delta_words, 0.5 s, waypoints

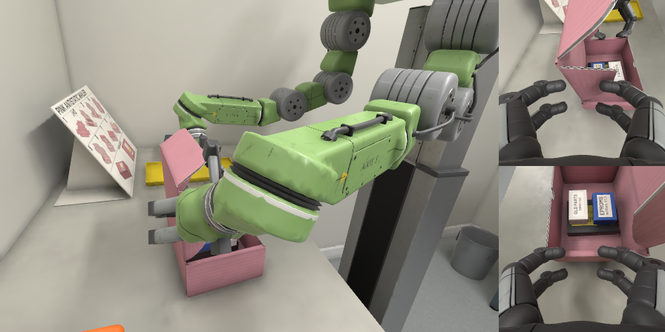R -91 346 605, 25 78 -57, -91 -1 -41, 42, tips 18 -29 131, 18 29 130, -18 30 130, -18 -29 130. L -75 254 355, -40 63 66, 90 14 41, 44, tips 19 30 131, 18 -29 131, -18 -29 131, -18 29 131. Base. Camera 410, 3 39 92, 100 -7 0

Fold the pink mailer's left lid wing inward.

R right 1 down 9 away 1 tipaway 1 open 7t500500502i500506503m500500500r500500500 L left 5 down 1 away 7 tipaway 0 close 1t500499500i500500500m500500499r500500499 B500500500
